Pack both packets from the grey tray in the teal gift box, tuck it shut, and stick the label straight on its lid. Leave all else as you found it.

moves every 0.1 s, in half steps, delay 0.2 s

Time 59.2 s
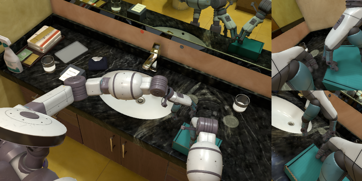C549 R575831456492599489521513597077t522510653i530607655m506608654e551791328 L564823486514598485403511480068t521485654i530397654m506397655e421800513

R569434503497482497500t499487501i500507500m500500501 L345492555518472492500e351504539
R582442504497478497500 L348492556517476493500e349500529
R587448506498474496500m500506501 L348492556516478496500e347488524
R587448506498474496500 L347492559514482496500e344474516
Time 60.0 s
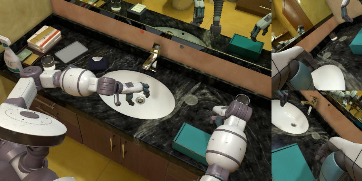C549 R603808457498599484496516599067t521514654i530601655m506602654e554776346 L504817510527595515417531454070t522487654i530397655m506397655e359797526

R524486501 L359490556506490499500e339412468
R510496498499498498500 L364490553506490499500e346398459
R501502497 L367492550506490498500
L369490549507488497500
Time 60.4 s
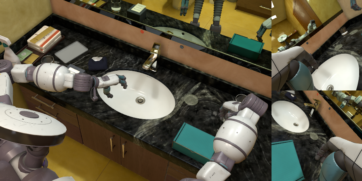C549 R614801458501599484486516598067t521514654i530601655m506602654e553768357 L474815522528593523422536449070t522487654i530397655m506397655e324782522

L369492549509486496500
L367492550511482495500
L363492552515480494500e411372414
L358490554518476492500e422390409
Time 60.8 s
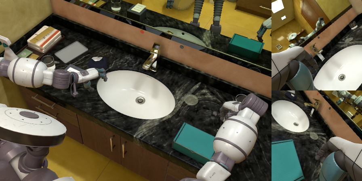C549 R614801458502599483486517598067t521514654i530601655m506602654e553768357 L446813533528591530427541445070t522487654i530397655m506397655e297757510

L353490554520472491500e430414408
L357492552519470490500
L372496546518470490500
L405496536515476494500
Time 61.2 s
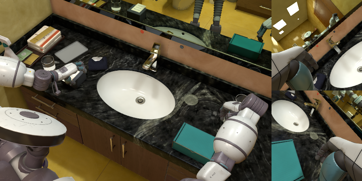C549 R614801458502599483486517598067t521514654i530601655m506602654e553768357 L417811544527585546440552440070t522487654i530397655m506397655e280734491

L438498524510484498500
L471500514506492499500
L492500506
hold
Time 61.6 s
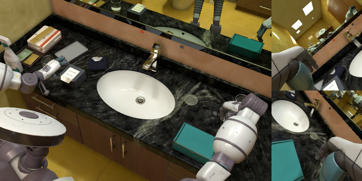C549 R614801458502599483486517598067t521514654i530601655m506602654e553768357 L396809552524578558453562437070t522487654i530397655m506397655e273727480

hold
hold
hold
R501500502
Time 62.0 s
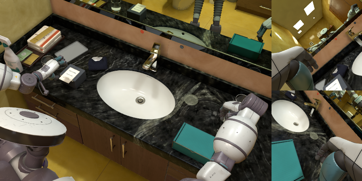C549 R614802458502599483486517598067t521514654i530601655m506602654e553768357 L395809553523577559454562437070t522487654i530397655m506397655e273727479

hold
hold
R500498500
hold
Li500501500
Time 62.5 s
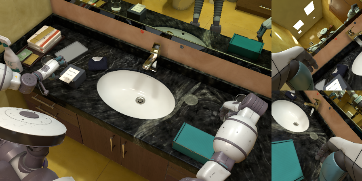C549 R614802458502599483486517598067t521514654i530601655m506602654e553768357 L395809553523577559454562437070t522487654i530397655m506397655e273727479

L500508500t500496500i500504500m500504500
L503522501501502497500t500495500i500505500m500505500
L503540503i500505500m500505500
L502556506504502498500t500496500i500505500m500505500
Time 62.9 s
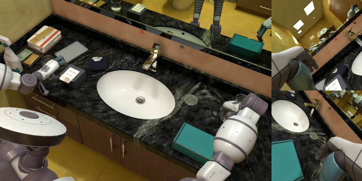C549 R614801458502599483486517598067t521514654i530601655m506602654e553768357 L395810553523577559454562437066t522485654i530399655m506399655e273727480

L502562504504502498500t500496500i500505500m500505500
L503560501506502498500i500505500m500505500
L500556500506502498500t499496500i500505500m500505500
L500554500t499496500i500505500m500505500
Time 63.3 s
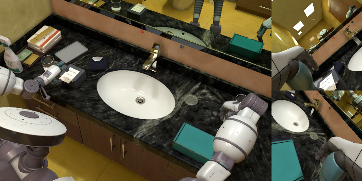C549 R614801458502599483486517598067t521514654i530601655m506602654e553768357 L396821554525575561454565439054t522480654i530406655m506405655e275733485

L503544507504500498500t500495500i500505500m500505500
L509528516t500495500i500505500m500505500
L511516521t500495500i500505500m500505500
L513506521t500495500i500505500m500505500
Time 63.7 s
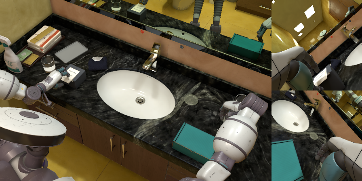C549 R614801458502599483486517598067t521514654i530601655m506602654e553768357 L397831554527573563455567442043t521475654i530412655m506411655e278739491

L509502516t500495500i500505500m500505500
Lt500494500i500505500m500505500
L498498501t500494500i500505500m500505500
L498496496t500494500i500505500m500505500
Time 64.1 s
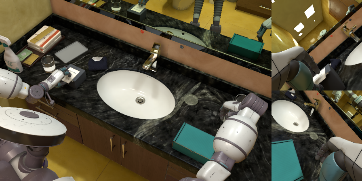C549 R614801458502599483486517598067t521514654i530601655m506602654e553768357 L399833558527573563455567442031t522469654i530418655m506418655e280742494

L498496496t500494500i500505500m500505500
L498498496t500494500i500505500m500505500
L497498497t500494500i500505500m500505500
L496496495t500494500i500505500m500506500
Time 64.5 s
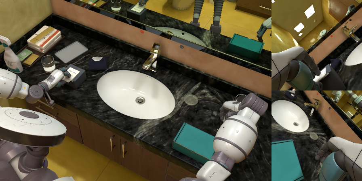C549 R614801458502599483486517598067t521514654i530601655m506602654e553768357 L398832558527573563455567442017t522462654i530425655m506424655e280742493

L496494495t500494500i500505500m500506500
L496494495t500494500i500506500m500506500
L496496495t500494500i500506500m500506500
L496498495t500498499i500502499m500501499
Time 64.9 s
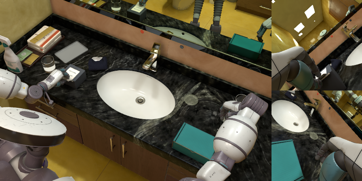C549 R614801458502599483486517598067t521514654i530601655m506602654e553768357 L398831557527573563455567442004t522455654i530431655m506431655e279741492

L497498497t500495498i500504498m500500499
L497498497t500492496i499506497m500501498
L498496496t500491497i499507497
L498498494i500508497m500503498
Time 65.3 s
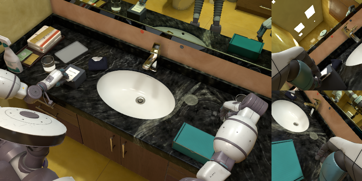C549 R614801458502599483486517598067t521514654i530601655m506602654e553768357 L397831556527573563455567442000t522452653i530431655m506433654e279740492

Lt500494498i500506498m500502499
hold
hold
R499502498 L508478503493500503500t501494498
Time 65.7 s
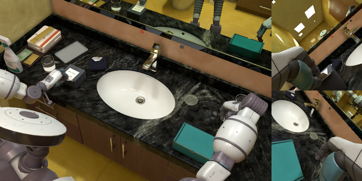C549 R614801458502599483486517598067t521514654i530601655m506602654e553768357 L397830556527573563455567442000t522450653i530432655m506434654e279740491

R500502496500498500500 L516454506486500508500i500507497
R501502493500496500500 L525430507481500510500t501493498m500502499
R503504492500496500500 L529418507476500515500t501494498i500505498
R501506493500494500500 L541412504473500514500
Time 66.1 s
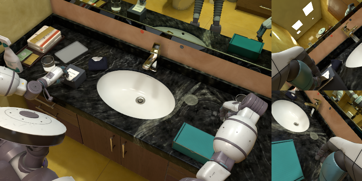C549 R614802458502599483485517597067t521514654i530601655m506602654e553768357 L398825557524577559452562438000t521450652i530434654m506434654e278737490

R501506493500494500500 L551416498475500513500
R502508490500492500500 L572434480481500510500t501495499m500502500
R502510488500490500500 L596456459488500507500t501497499i499504499
R503510486500490500500 L615476443t501496499
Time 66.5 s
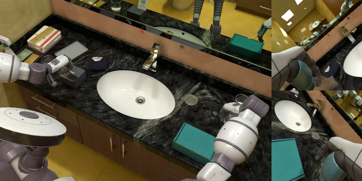C549 R614802456503599483481517597067t521514654i530601655m506602654e553769357 L407808556516588544447545428000t521450652i530434654m506434654e278730488

R504510483500490500500 L619486437498502501500
R503510481500488500500 L615490438t501494498i500505498
R501510482500486500500 L607492439t502493498
R503510481500488500500 L604492443m500502499
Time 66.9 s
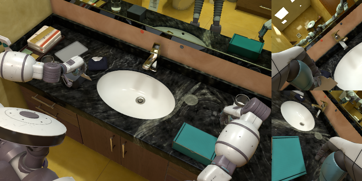C549 R615805452505599484474517595067t521514654i530601655m506602654e554770355 L430803544514590540446541427000t521451653i529434654m506434654e290745503

R503510481500488500500 L602492444
R503510481498488501500 L602492444e640624554
R505510481498488501500 L606494442e651606544
R505512481500488500500 L609494441502500499500t501494498e660594534
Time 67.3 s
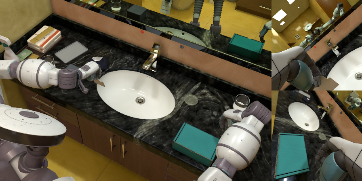C549 R615807449506599484465517592067t521514654i530601655m506602654e554771354 L451801532515590540445541427000t521450652i530434654m506435654e312774518

R505512481500488500500 L614496436e671582523
R502512480500486500500 L617498433504500498500m500501499e674570511
R503510481500488500500 L621498431506500498500e674556500
R504510483500488500500 L623500431506500498500t502493498m500502499e667544490
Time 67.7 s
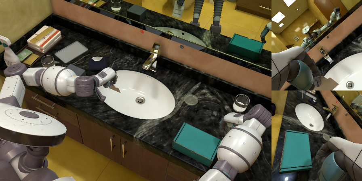C549 R616809445508598484457518589067t521514654i530601655m506602654e554772353 L473800520515590541446542427000t521450652i530434654m506435654e345793526

R503510486500490500500 L623502431506502498500e659532480
R502506488500492500500 L621504431507502497500e649524472
R500508489500494500500 L621506431507502495500e643520463
R501504491500494500500 L621504431507502495500
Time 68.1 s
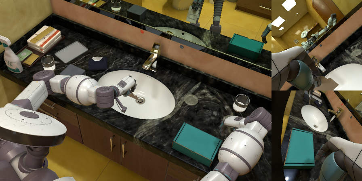C549 R617811442509598485450517585067t521514654i530601655m506602654e554772352 L498800506517588544446545429000t521450652i530434654m506434654e380803524

R501504491500494500500 L621506431507500495500
R502502495 L621504431507500495500
L621504431507502495500
L621506431507502495500e612500435
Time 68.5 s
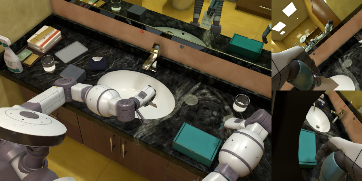C549 R617812440510598485446517583067t521514654i530601655m506602654e554773351 L523801492519586548447550431000t522450652i530434654m506434654e409807515

L622506433507502495500e605492436
L622506433507502495500e599474441
R499500498 L620506434507502495500e595468438
L620504434506502493500e591472429
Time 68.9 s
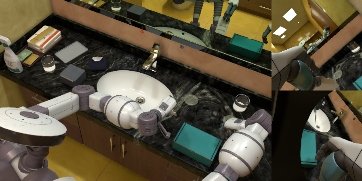C549 R617812440510598485446518583067t521514654i530601655m506602654e554773351 L549802478521583551448554434000t522450652i530434654m506434654e433807502

L620506434504502494500e587480419
L616506436505502496500e581480415
L598504445505502496500e567472428
L572504461505502496500e548462454
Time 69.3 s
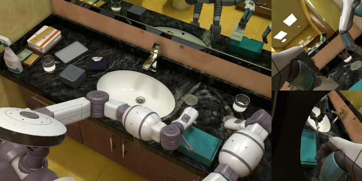C549 R617812439510598485446518583067t521514654i530601655m506602654e554773350 L573802464523580555450558436000t522450652i530434654m506434654e453801486

L542502480e525462483
L517502495
hold
Lt501495499
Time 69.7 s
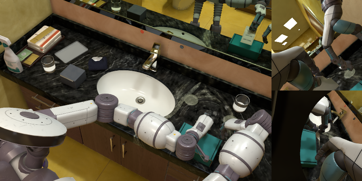C549 R617812439510598485446517583067t521514654i530601655m506602654e554773350 L587803456524578557450561438000t522450652i530434654m506434654e465793475

L499502503499502498500t501497500i500504499m500501500
Lt501497499
hold
L501510497501500502500e502494499
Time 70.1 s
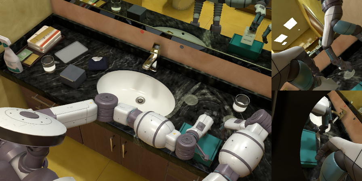C549 R617812439510598485446517583067t521514654i530601655m506602654e554773351 L587803457526578557450561438000t521450653i530434654m506434654e465793475

L504526494502500504500e507486497
L506540489502498504500e511478495
L504546483502498504500e514478492
L499542477502500504500e508484494
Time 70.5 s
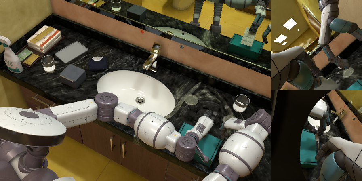C549 R617812439510598485446517583067t521514654i530601655m506602654e554773350 L587806456525578557449561439000t521451653i530434654m506434654e465792475

L489534474t501494498i500504498
L485526474t501495499
L482524473i500502499
L485524474
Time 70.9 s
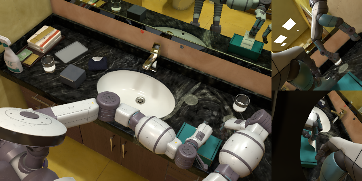C549 R617812439510598485446517583067t521514654i530601655m506602654e554773350 L586814451523578558448560439000t522451653i530435654m506434654e467789474

L485524476
L490518482i499504499
L494510492
hold
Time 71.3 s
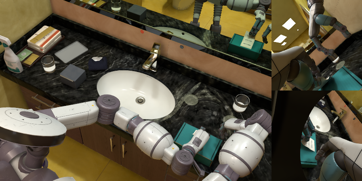C549 R617812439510598485446517583067t521514654i530601655m506602654e554773351 L583819446523578558448560439000t522450653i530434654m505434654e467793472

L500500500
hold
R493506505498496501500 L499504498
R478516516497490503500 L496512500502502499500
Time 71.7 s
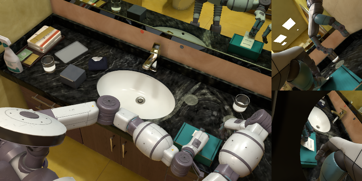C549 R617812439510598485446517583067t521514654i530601655m506602654e554773351 L583820446523578558448560439000t522451653i530434654m505434654e467794472

R462530529497484503500e494508522 L493520499506504498500e497504508
R454540539495480504500 L495524498508502494500
R448542542496476506500 L495522493510502493500
R444544543494476507500 L494524492510500493500
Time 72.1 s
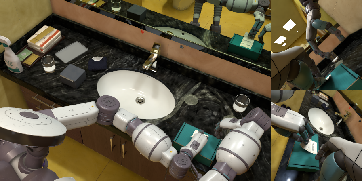C549 R612816443509598484440518578067t521514654i530601655m506602654e553774353 L582822445525576560448562441000t522451653i530434654m505434654e466795472

R451540538496478506500 L498516494508500494500
R462536529497484503500
R477530516497492503500
R486524508499496503500 L499500498
